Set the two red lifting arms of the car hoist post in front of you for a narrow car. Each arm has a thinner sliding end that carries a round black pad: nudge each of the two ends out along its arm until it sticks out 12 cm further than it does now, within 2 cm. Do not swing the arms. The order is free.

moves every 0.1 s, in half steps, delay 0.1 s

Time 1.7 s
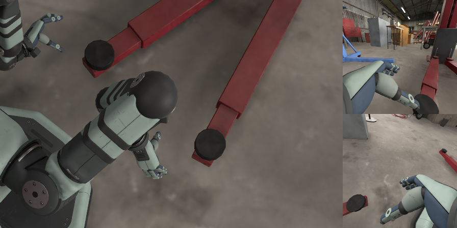C571 R522861346540585535516531406080t513490603i518589604m503590605r489590602e511752347 L447898449579560516508515401081t513510603i518411604m503411605r489410602e422807433

hold
R499504499 L500504500
R499514499e500516500 L500514500e500516500
R500528500e499532499 L499530499e500532500
R500542500e501544501 L499542499e500544500
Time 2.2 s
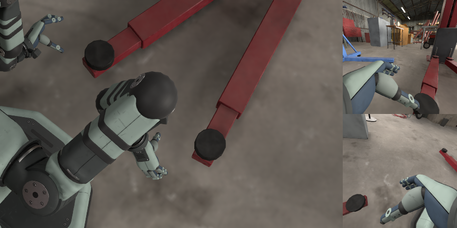C571 R521864346540585535516531406080t513490603i518589604m503590605r489590602e511755347 L447902449579560516508515401081t513510603i518411604m503411605r489410602e422811433

R500552500e503554509 L500552500e500552497
R499550499e503552509 L500550500e500550497
R499540499e501542501 L500540500e501542499
R500534500e500536497 L499534499e500536500
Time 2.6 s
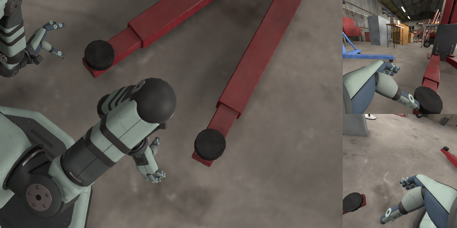C571 R521876346540585535516531406080t513490603i518589604m503590605r489590602e512766348 L447913449579560516508515401081t513510603i518411604m503411605r489410602e422821433

R500538500e500540500 L499538499e500540500
R500540500e500542500 L499538501e500542500
R499538499e500542500 L500538500e500542500
R499538499e500540500 L500538500e500540500
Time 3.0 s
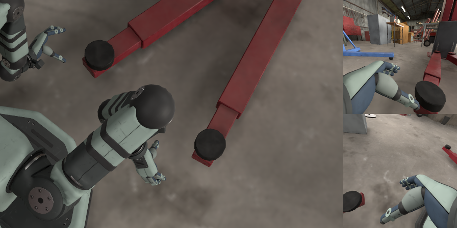C571 R522883346540585535516531406080t513490603i518589604m503590605r489590602e512775348 L446921449579560516508515401081t513510603i518411604m503411605r489410602e422830433

R500532500e499534496 L500532500e501534501
R500520500e497522491 L500520500e500522503
hold
hold
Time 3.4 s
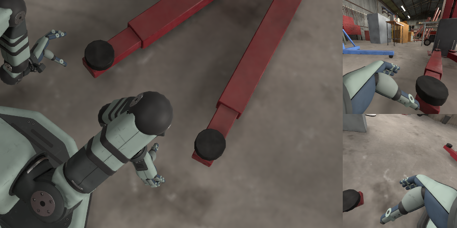C571 R522888346540585535516531406080t513490603i518589604m503590605r489590602e511779347 L447925449579560516508515401081t513510603i518411604m503411605r489410602e422834434

hold
hold
hold
Lt517491500i500501500m500511500r500508501
Lt522481500i500509503m500519501r500518503
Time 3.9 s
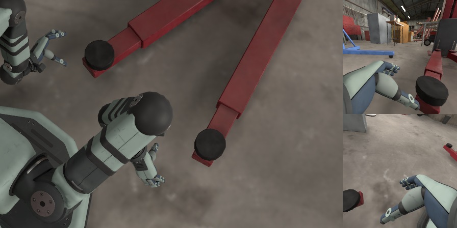C571 R522888346540585535516531406080t513490603i518589604m503590605r489590602e511779347 L447925449579560516508515401081t513510603i518411604m503411605r489410602e422834433

Lt519478499i501519504m499517501r498519502
Lt512483498i502519503m499518498r498519500
Lt507491498i501520502m500517497r499519498
Lt506496498i500519499m501516497r501518497
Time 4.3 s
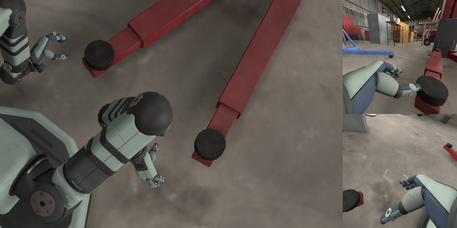C571 R522888346540585535516531406080t513490603i518589604m503590605r489590602e511779347 L447926449579560516508515401041t537487603i519433609m502434605r488434604e422834433

Lt506499498m501514497r502517495
Lt507499498i499510498m501513497r502515495
Lt509499497i499508498m500513496r502513495
Lt510499496i499507497m500512495
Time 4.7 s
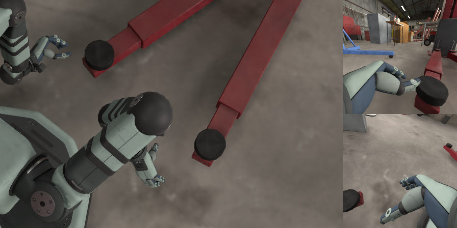C571 R522888346540585535516531406080t513490603i518589604m503590605r489590602e511779347 L447926449579560516508515401021t545485600i518450607m504453601r490455599e422834433

Lt511499495i499506497m500508497
Lt511499494i500505497
Rt511504501i500498500m500493500r500494500 Lt511498494i500506497
Rt522517500i500495502m500481501r500487502 Lt511498494i500506497
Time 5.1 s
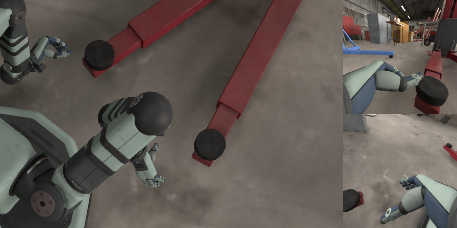C571 R522888346540585535516531406080t513490603i518589604m503589605r489590602e511779347 L447926449579560516508515401011t559483594i518458603m504462598r491461596e422834433

Rt521522500i500481504m500482501r499481502 Lt510497493i499505496
Rt515520498i502481503m499486502r497481501 Lt509497493
Rt509511497i502480502m500483497r499481499 Lt508497493
Rt507505497i500480499m500483496r501482497 Lt508497493
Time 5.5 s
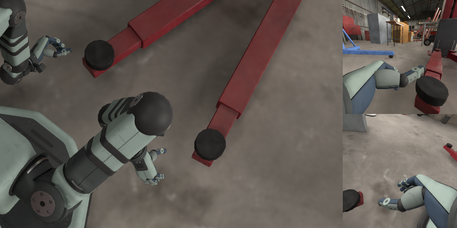C571 R522888346540585535516531406045t537512603i519570608m503569607r487568604e511779347 L447926449579560516508515401004t571480586i517464599m504463598r491461596e422834433

Rt506502498i499481497m501483495r502482495 Lt507497493
Rt507501498i498481496m500486497r502484495 Lt506497493
Rt508501497i499486495m501487496r502486496 Lt505497494
Rt509501496i499490495m501488495r501490497 Lt504498495
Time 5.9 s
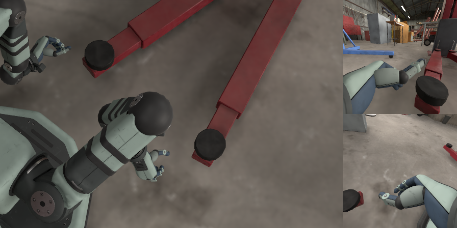C571 R522888346540585535516531406019t545515600i518546605m503548602r490546599e511779347 L447926449579560516508515401001t580476577i517464599m504463598r491461596e422834433

Rt511501495i499494496 Lt503498496
Rt511501495i500495497r500498499 Lt503499497
Rt511502494i500497498m500498500 Lt503499496
Rt511502493 Lt504497493
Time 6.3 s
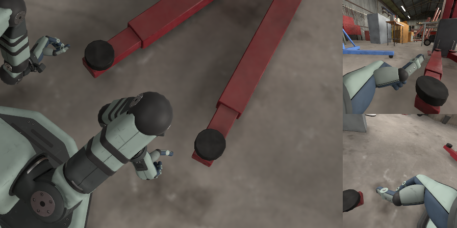C571 R522888346540585535516531406009t559516594i517537600m504538597r490538596e511779347 L447926449579560516508515401000t584474572i517464599m504463598r491461596e422834433

R503504503497492497500t510503493 L501496499501500504500t506495489
R510508507495484494500t509503493 L506494497504498510500t507493485
R517514512492478488500t508503493 L511492498505498517500t506492484
R519518515490470487500t507503494 L517488498506498521500
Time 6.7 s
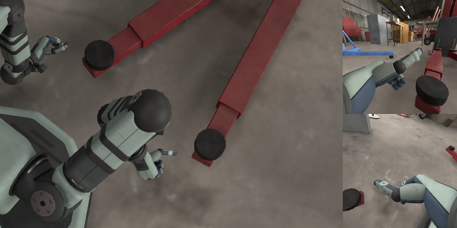C571 R523889347540584536524528407004t571520586i517536599m504537598r490538596e510782352 L447925448575563517508517402000t592468558i517464599m504463598r491461596e418833436

R521522516489466486500t506502494 L520488498508498523500
R522522518489466486500t505502495 L517488498508500520500
R522522518489468486500t504502496 L517490498506502521500
R521520516488468487500t503502497 L519490496506502521500
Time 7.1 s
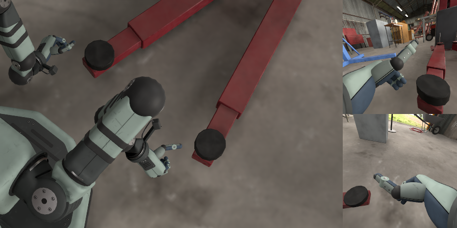C571 R528894351540583538549516414002t579522578i517536599m504537598r490538596e507791362 L451923448564574521505523403000t594463550i517464599m504463598r491461596e409832442

R521520516489466486500t502501498 L517490498507502519500
R524520516489466486500t502501498 L518492499507504519500
R524522516488466484500t502501498e492554527 L520492498507504519500
R524520516488468484500t502501497 L520494498505504517500
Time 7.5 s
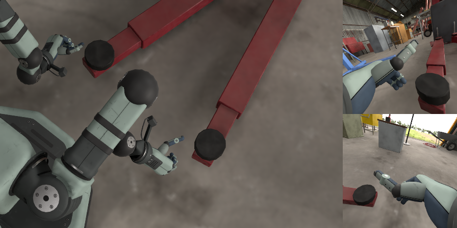C571 R533899355538583541570503428000t581524576i517536599m504537598r490538596e504802369 L455922448553582524499528404000t594463550i517464599m504463598r491461596e403836444

R521520516489468486500t503502496 L520494501504506516500
R522520515489466486500t504503493 L520494501505508514500
R522522515489466486500t506505489 L518496499505508514500
R524522516489468486500t507506485e475548523 L518498499505508514500
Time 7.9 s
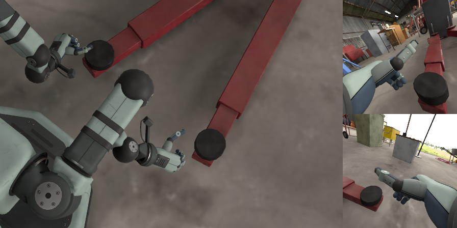C571 R538904359537583543585489448000t586527569i517536599m504537598r490538596e502813373 L459921448544587525491531405000t594463550i517464599m504463598r491461596e403838444

R524520516489468486500t507508483e472546523 L518500499505508514500
R522518518489466486500t505506487 L518500499507510513500
R524520516488466487500 L520500501505510511500
R522522518488468487500 L520502501505512511500
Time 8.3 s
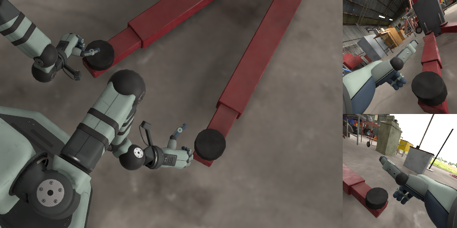C571 R543908363534583545593477472000t594536551i517536599m504537598r490538596e498823376 L462921448536590526481534408000t594463550i517464599m504463598r491461596e407837442

R522520518489468486500 L520502501505512511500
R524520516489466486500e507542490 L518502502505512509500
R524520516489466486500 L517504503505514509500
R524520516489468486500 L517506501505516509500
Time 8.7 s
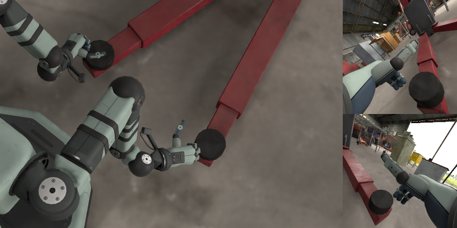C571 R548913366531584545594466499000t594536550i517536599m504537598r490538596e499831374 L466922449532591526471536411000t594463550i517464599m504463598r491461596e414832439

R522520518489468486500 L517506501507514507500
R521520516489466486500 L516506502508514506500
R521520516488466487500 L514506503507516504500
R524520516488468487500 L515506505507518504500
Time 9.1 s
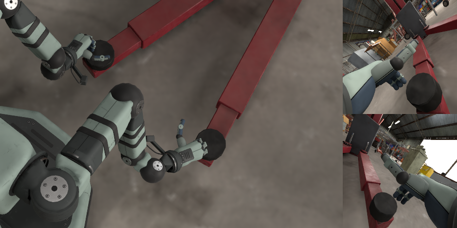C571 R553918370529584546587457525000t594536550i517536599m504537598r490538596e497840374 L470924449529592527459538417000t594463550i517464599m504463598r491461596e421829435

R522518518489468486500 L514508503507518504500
R521520516489466486500 L514510503507518504500
R521520516489466486500 L514508503508520503500
R522520518489468486500 L513510502508520500500
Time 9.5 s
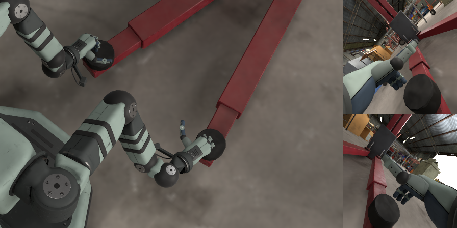C571 R558923374526585545572452549000t594536550i517536599m504537598r490538596e493851371 L473926450530591528447541426000t594463550i517464599m504463598r491461596e428826429

R522520518488468484500 L511510503510520499500
R522520518488468487500 L511510503510520499500
R519516515489472488500 L510510502510518499500
R514512512492476488500e499540470 L508508503507516499500e512516483
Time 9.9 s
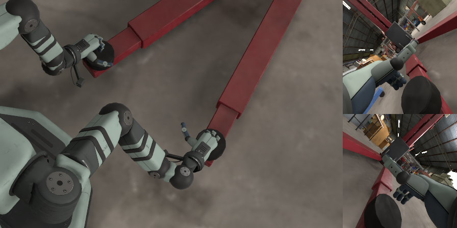C571 R563928378524587544553451569000t594536550i517536599m504537598r490538596e491861366 L476929451535589530436546438000t594463550i517464599m504463598r491461596e434828423

R511508509495482491500 L507504502504512499500e504512493
R508506506496488496500 L504502502504508499500
hold
hold
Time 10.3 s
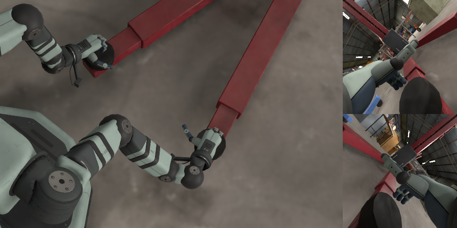C571 R565930380523588543542452577000t594536550i517536599m504537598r490538596e492865362 L477930452538587531432548445000t594463550i517464599m504463598r491461596e435830421

hold
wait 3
R499496499
hold
hold
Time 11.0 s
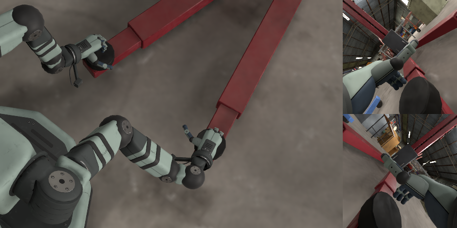C571 R565930379523587543542452577000t594536550i517536599m504537598r490538596e492865362 L477930452538587531432548445000t594463550i517464599m504463598r491461596e435830422

hold
R514502517501500499500 L514496515501500499500e493502507
R527508538 L530496529e487512515
R531514548501500499500 L541506535500500497500
